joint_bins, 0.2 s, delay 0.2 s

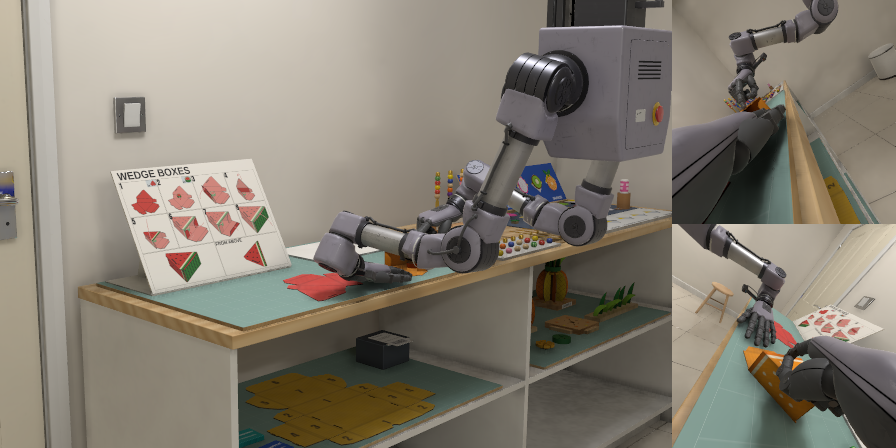R joints 9 -3 105 46 -87 -57, 490 -100 843, 12 28 -95, 38 87 30, 0, tips 33 78 94, 27 111 121, 5 40 64, -11 37 59, -27 36 54. L joints 15 6 82 64 -94 -85, 459 130 762, 0 -36 -93, 0 93 -36, 30, tips 56 -104 74, 30 -143 97, 5 -153 102, -20 -145 98, -44 -122 85. Torso joints 453. Base. Camera -736 1781 1297, 62 -77 -17, -78 -63 0

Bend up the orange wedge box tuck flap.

130 126 132 126 123 132 0 128 128 128 128 128 128 128 128 128 128 128 128 128 128 128 129 128 127 128 128 127 80 128 128 128 128 128 128 128 128 128 128 128 128 128 128 128 128 128 128 128
